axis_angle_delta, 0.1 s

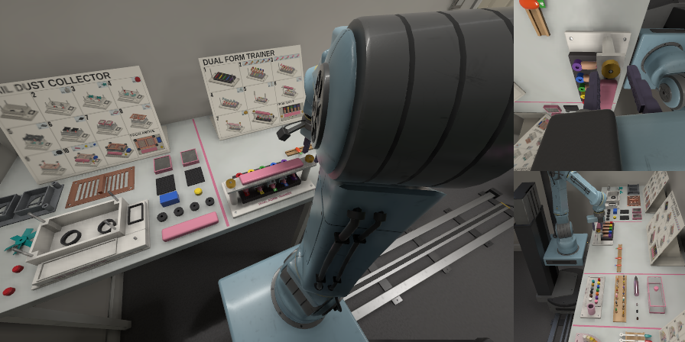R 339 -142 127, 1 1 -100, -97 -22 -1, 36. Base. Camera 12 154 502, 61 -25 -75, -38 -92 0

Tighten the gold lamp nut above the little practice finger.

position: -0.3 0.7 0.0; rotation: -0.02 0.01 1.00 24.5
